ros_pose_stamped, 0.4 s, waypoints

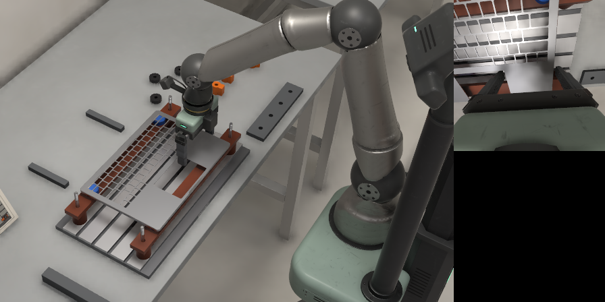R 449 89 72, 0 0 -100, 2 -100 0, 110. Base. Camera -190 1128 1349, 32 -60 -73, -85 -52 5
pose: {position: {x: 0.4489, y: 0.0890, z: 0.0725}, orientation: {x: 1.000, y: 0.008, z: 0.000, w: 0.000}}
gripper: {position: 0.1098}
base: {forward: 0.0000, left: 0.0000, turn_left: 0.000}

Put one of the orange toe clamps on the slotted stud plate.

pose: {position: {x: 0.4620, y: 0.0579, z: 0.0943}, orientation: {x: 1.000, y: 0.012, z: 0.000, w: 0.000}}
base: {forward: 0.0000, left: -0.0001, turn_left: 0.000}
